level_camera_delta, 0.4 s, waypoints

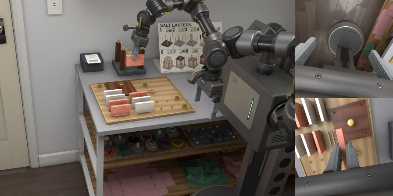R -9 769 1661, -24 97 -10, -34 1 94, 11. L 259 674 1073, 0 100 0, -33 0 94, 110. Base. Camera 982, 4 52 85, 100 -8 0

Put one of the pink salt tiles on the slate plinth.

R474480649501502500490 L500500500 B500500500
